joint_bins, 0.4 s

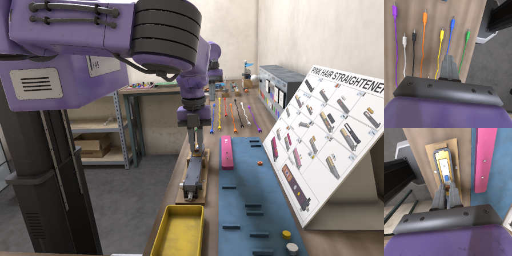R joints 84 15 73 108 53 89 -20, 357 26 56, 0 -1 -100, 100 -2 0, 13. L joints 97 94 70 107 80 88 -108, 403 415 121, -1 -34 -94, -100 2 0, 0. Torso joints 784. Base. Camera 423 -661 348, -10 94 -32, 99 9 -7

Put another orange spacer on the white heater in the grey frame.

126 127 127 126 127 126 128 0 128 128 128 128 128 128 128 0 128 128 128 128
